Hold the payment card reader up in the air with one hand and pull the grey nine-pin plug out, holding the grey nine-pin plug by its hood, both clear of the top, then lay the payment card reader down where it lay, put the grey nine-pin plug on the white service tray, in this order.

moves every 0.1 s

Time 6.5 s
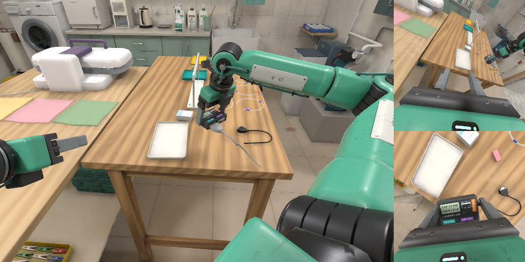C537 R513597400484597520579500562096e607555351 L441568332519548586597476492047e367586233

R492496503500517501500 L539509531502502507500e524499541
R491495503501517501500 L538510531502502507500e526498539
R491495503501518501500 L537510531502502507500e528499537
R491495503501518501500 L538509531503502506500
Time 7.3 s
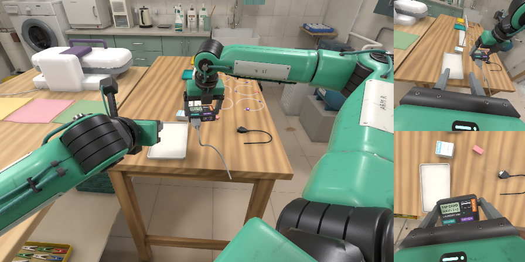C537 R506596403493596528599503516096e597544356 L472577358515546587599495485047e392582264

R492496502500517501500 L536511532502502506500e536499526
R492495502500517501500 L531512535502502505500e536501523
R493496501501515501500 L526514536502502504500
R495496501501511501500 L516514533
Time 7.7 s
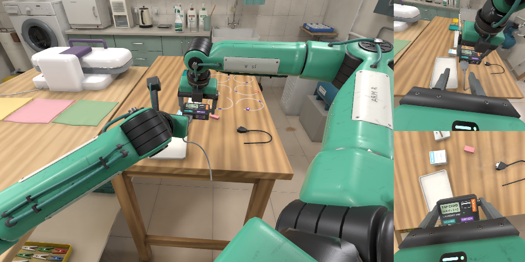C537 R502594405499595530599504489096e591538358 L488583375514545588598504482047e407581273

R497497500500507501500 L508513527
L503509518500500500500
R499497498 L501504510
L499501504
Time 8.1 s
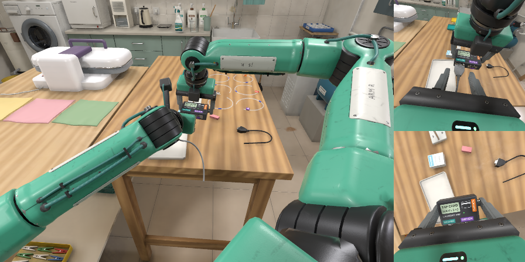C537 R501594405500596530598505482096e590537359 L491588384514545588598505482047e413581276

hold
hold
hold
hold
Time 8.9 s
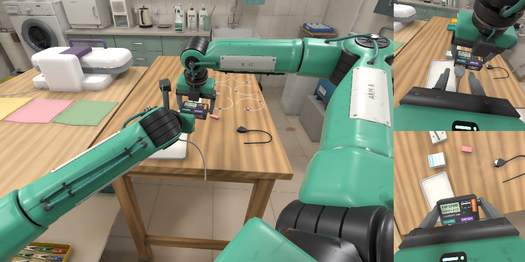C537 R501594405500595530598505483096e590537359 L491588385515544588598504482047e414582277

L502505511500500498500
L502505510500500499500
L501503507
L501501503
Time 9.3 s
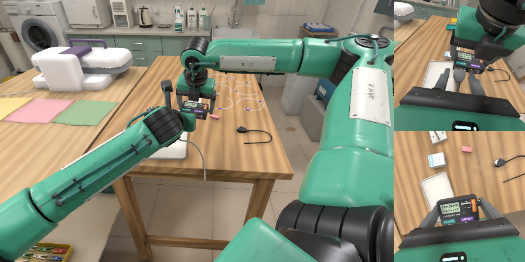C537 R501594405500596530598505483096e590537359 L492591391516544588598502482047e417583278

hold
hold
hold
hold
L500498498500500500460
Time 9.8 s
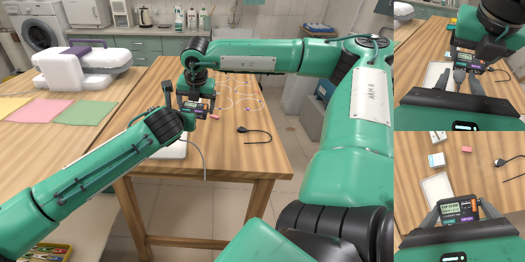C537 R501594405500595530598505483096e590537359 L492591391516544588598502482046e418583278

L500498498500500500460
L500499498500500500463
L499499499
L499499498
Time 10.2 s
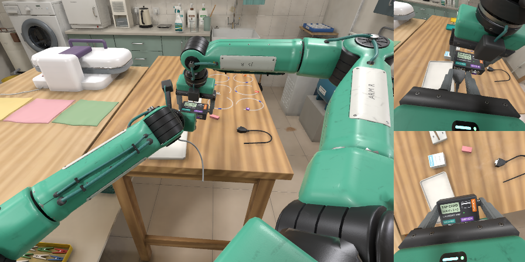C537 R501594405500595530598505482096e590537359 L492591391516544588598502481030e418583278

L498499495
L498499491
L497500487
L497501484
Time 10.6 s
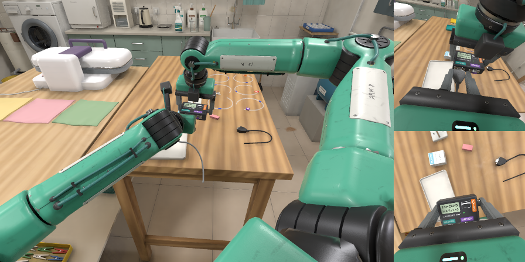C537 R501594404500596529599505484096e590537359 L492591389516543589598502481030e416584277

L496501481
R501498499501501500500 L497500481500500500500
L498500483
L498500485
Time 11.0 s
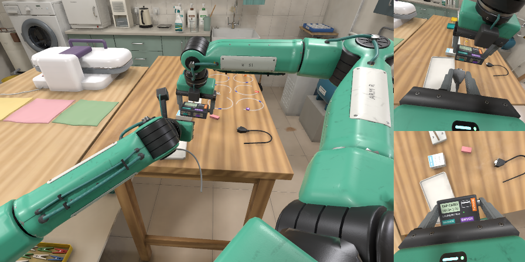C537 R501594405500595530598505482096e590537359 L490592381516544589598502482030e411585275

R500499499 L499500491
hold
L500499498
R500498498 L500498498
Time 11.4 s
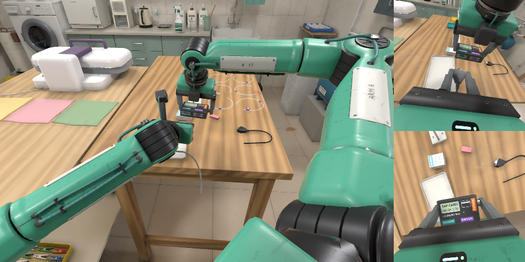C537 R501594406500595530598505482096e590537359 L490593380516544589598502482030e410586274

hold
hold
R501499498500498500500 L499497495e500503499
R502500498500496500500 L499495489e496503497
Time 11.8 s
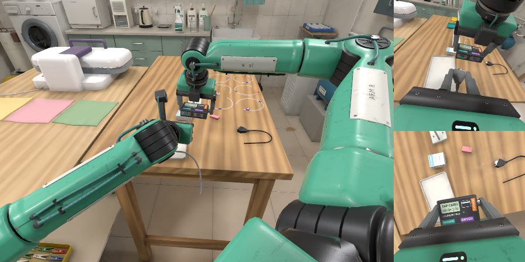C537 R502594405500595530599505484096e590537359 L489592379516544589598502482030e410586273

R503503497501493500500 L498494485e493502496
R505505495501489500500 L498493484
R507507494501485500500 L498494488
R508508494501483500500
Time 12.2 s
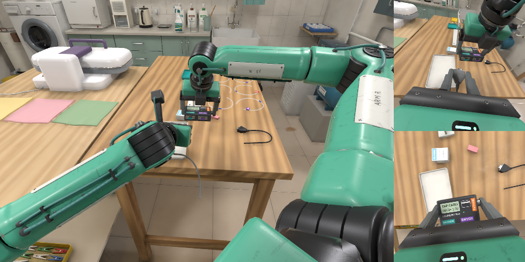C537 R504597404495595531600505502096e595542357 L488590374516544589598502482030e407586272

R509510494501483500500
R509510495501483500500
R508510494501482500500
R508509494501482500500
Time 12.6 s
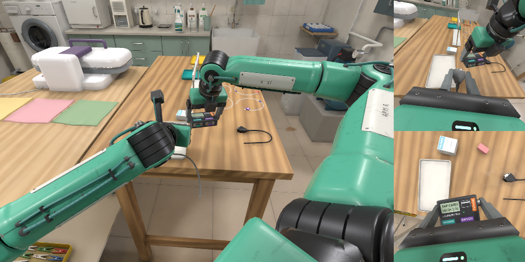C537 R508602402487595529596505528096e602550354 L488590374516544589598502482030e406586272

R508509493501483500500
R508510493501483500500
R509510494502482500500
R509509494502482500500 L500499498
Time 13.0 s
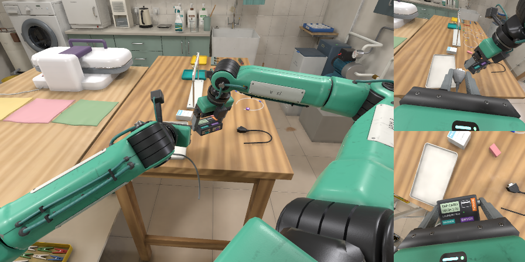C537 R511607400480594527585504552096e608559350 L488590374516544589598502482030e406586272

R509509493501483499500
R508509493501483499500
R508510493501482500500
R509510493501482500500
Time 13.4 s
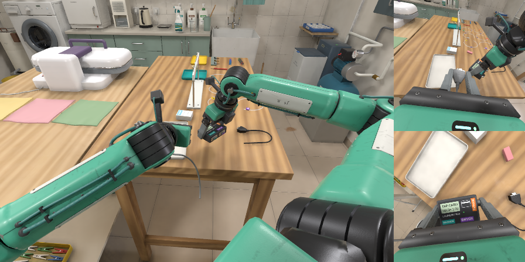C537 R514611398475594522571502571096e612568345 L488590374516544589598502482030e406586272

R509509493501483500500e509514490
R509509493501483500500e507511491
R509509493501482500500
R509509494501482500500
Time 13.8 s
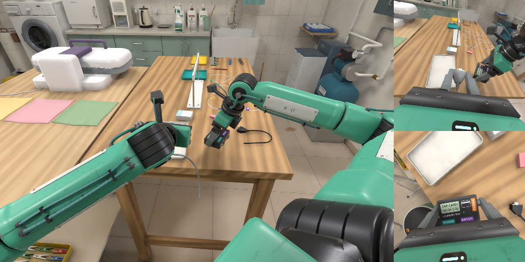C537 R518616396470594516550501587096e616574341 L488590374516544589598502482030e406586272

R508514494501483500500
R508521494501485499500
R506524495501490500500
R503523497501495500500
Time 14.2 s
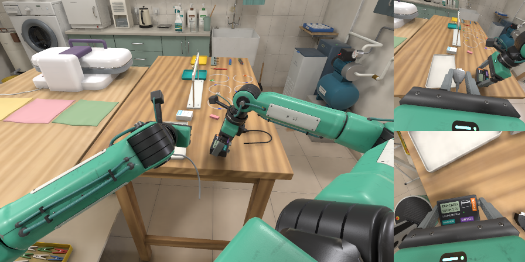C537 R521626394467594510530500596096e618579338 L488590374516544589598502482030e406586272

R501519498
R500512498
R500506498500500500500
hold
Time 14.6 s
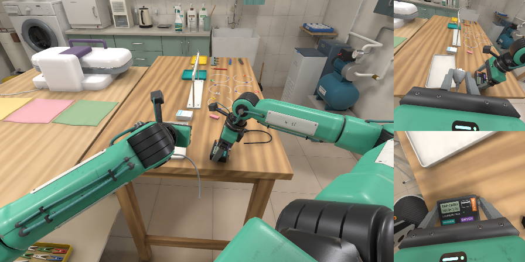C537 R522631394467594510529500596096e618579337 L488590374516544589598502482030e406586272

hold
R500499499500500500514
hold
hold
hold
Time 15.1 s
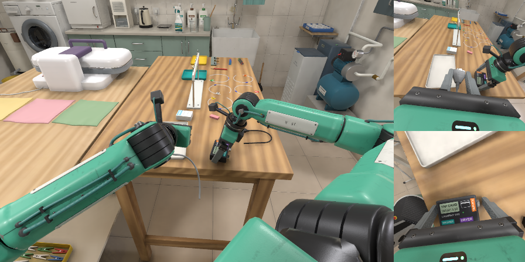C537 R522632394467594510529500596110e618579337 L488590374516544589598502482030e406586272

R501497498 L500499499
R503492497 L497499504499500500500
R505484497 L493499511498500500500
R507475495 L487500519497500500500
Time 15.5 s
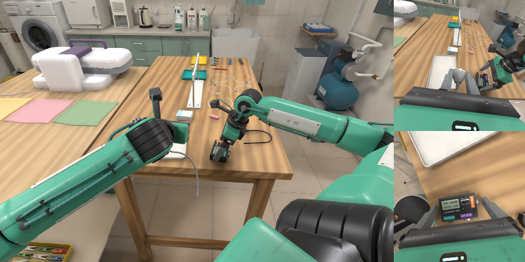C537 R523628394467594510529500596110e619581336 L487590377516545588598502482030e407585272

R509468492500501500500e504504494 L483502527495500500500
R509461486500503500500 L479505533494500500500
R507457481500504499500 L478510535494500500500
R503459476500506499500 L480522530495500500500
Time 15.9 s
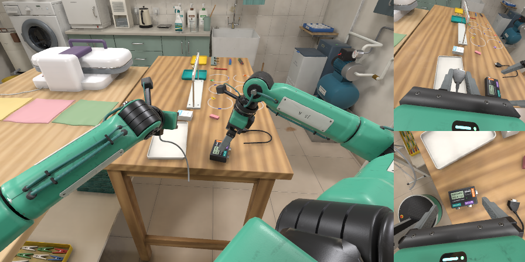C537 R526613389467594511532500595110e620584333 L479593391516553584598500481030e410580275

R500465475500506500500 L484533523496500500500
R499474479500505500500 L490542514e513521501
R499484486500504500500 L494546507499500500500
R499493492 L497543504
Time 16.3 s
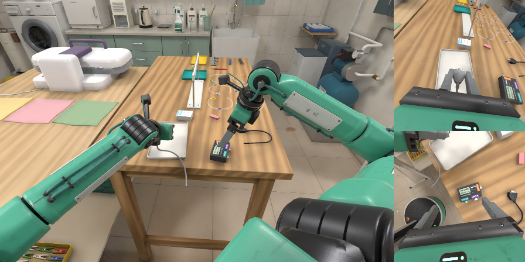C537 R526602380468594514540500592110e620585333 L474613399516556581598499481030e414587276

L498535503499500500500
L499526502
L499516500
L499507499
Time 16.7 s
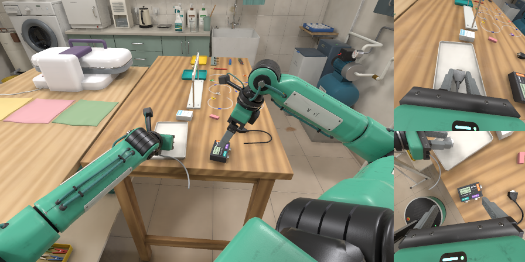C537 R526602380468594514540500592110e620585332 L474622400516557581598499481030e417592275

L499501498
hold
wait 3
L500500499
L500502499
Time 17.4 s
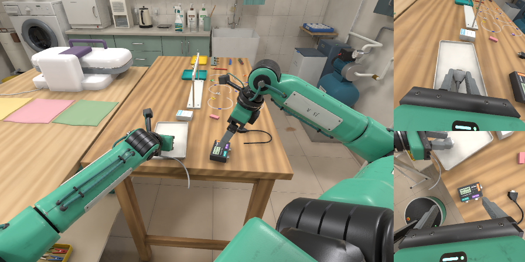C537 R526601380468594514540500592110e620585333 L473623400516557581598499481030e417592275

L500504498
L500504498
L499504499500499500500
L499503499
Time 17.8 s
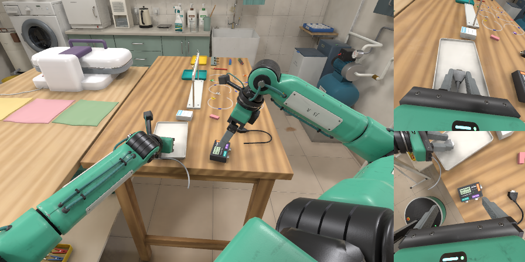C537 R526601380468594514540500592110e620585333 L473626400515557581598499482030e418593275

L500503499
L500503498
L500504498
L500504499
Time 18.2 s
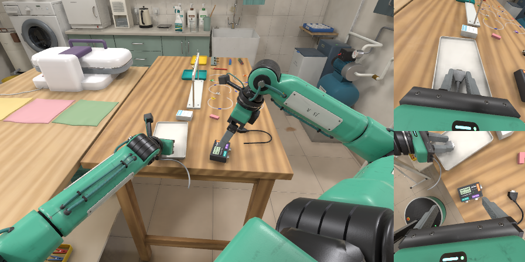C537 R526601380468594514540500592110e620585333 L473628400515557581598499482030e418595275

L500504499
L500499498
hold
L500498499
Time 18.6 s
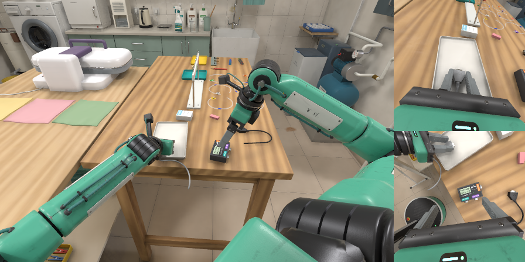C537 R526602380468594514540500592110e620585333 L473628400515557581598499482030e418595275

hold
hold
hold
L500498499500500500517
hold
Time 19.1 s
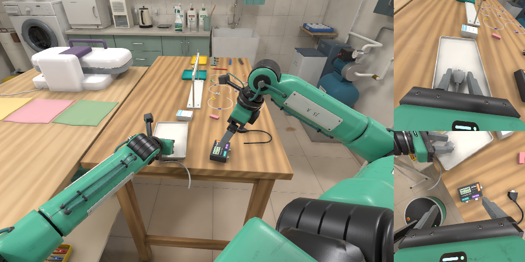C537 R526601380468594514540500592110e620585333 L473628400515557581598499482038e418594275

hold
L500499498
L500497497
L500492494
L499484491
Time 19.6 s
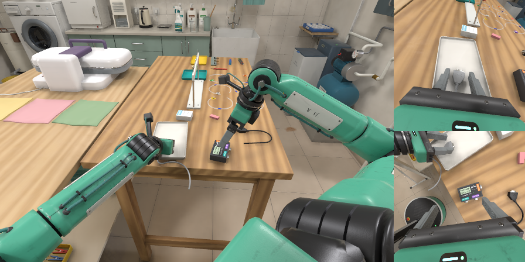C537 R526601380468594514540500592110e620585333 L473626399515557581598499482047e417594275

L498477487
L497470482
L496464477
L496461476
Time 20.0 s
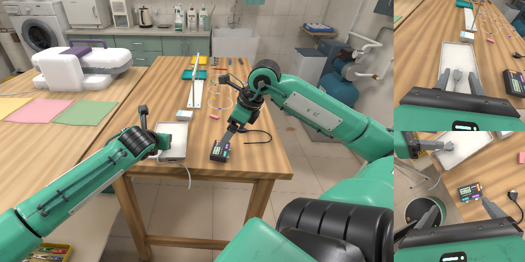C537 R526601380468594514540500592110e620585333 L472617394515557581598499482047e409590272

L497464477
L497471480
L498480485
L499487491
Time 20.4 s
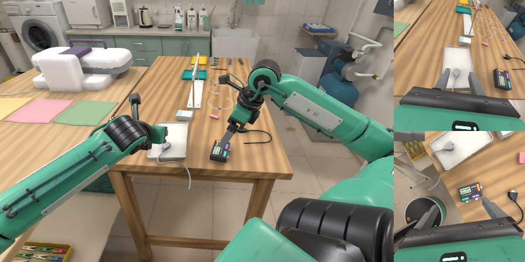C537 R526601380468594514540500592110e620585333 L470603385515557581598499482047e402585270

L500494496
hold
hold
hold
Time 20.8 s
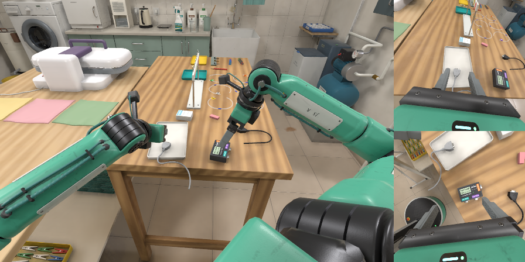C537 R526602380468594514540500592110e620585333 L470601384515557581598499482047e402584270

hold
hold
hold
hold
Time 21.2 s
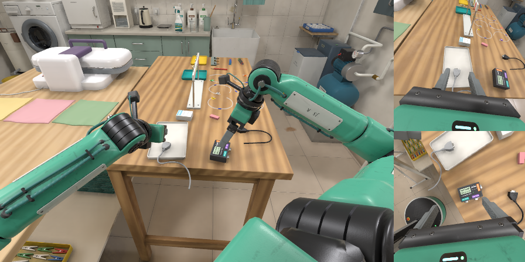C537 R526601380468594514540500592110e620585333 L470601384515557581598499482047e402584270

hold
hold
hold
hold
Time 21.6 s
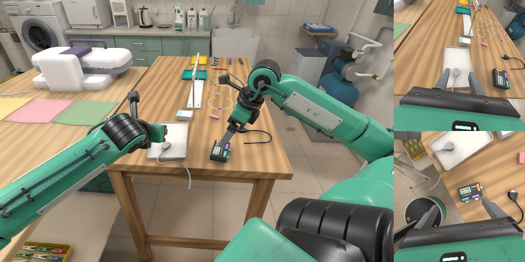C537 R526601380468594514540500592110e620585333 L470601384515557581598499482047e402584270

done
